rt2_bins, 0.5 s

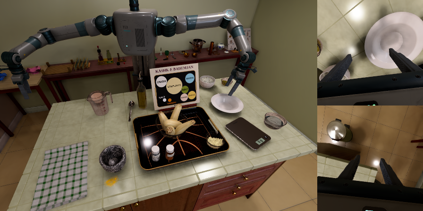R 521 -693 153, 7 -14 -99, -88 -48 0, 64. L 226 726 101, 0 -21 -98, 100 -4 1, 120. Base. Camera 1266 322 777, -76 -10 -65, -12 99 -1

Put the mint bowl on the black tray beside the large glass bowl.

0 128 128 128 128 128 128 128 38 155 128 121 129 128 16 128 128 128
